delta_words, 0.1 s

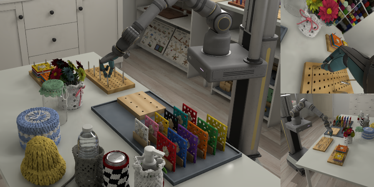R -141 749 1659, 0 100 0, -100 0 6, 0, tips 12 30 105, 14 45 106, 6 37 59. Base. Camera 828, 1 45 89, 100 -1 0

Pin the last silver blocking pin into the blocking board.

R right 2 down 9 open 1t501505499i500498499m500500500
